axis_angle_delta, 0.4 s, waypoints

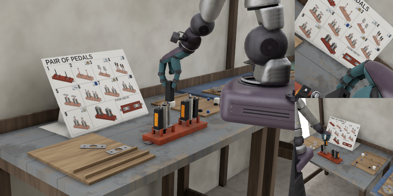R 381 -106 992, 0 0 -100, 95 -32 0, 17, tips 15 30 124, 24 62 125, 7 62 125, -10 42 56, -22 42 51. Base. Camera -82 1117 1261, 40 -89 -24, -91 -41 1

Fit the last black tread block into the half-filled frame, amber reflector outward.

position: 0.1 -0.1 -0.7; rotation: -0.31 -0.20 -0.93 0.8; gripper: 0.2; thumb: 0.1 1.4 -0.4; index: -0.1 -0.7 -0.3; middle: -0.1 -0.7 -0.3; ring: 0.0 0.0 0.0; little: 0.0 0.0 0.0
base: 0.0 0.0 0.0
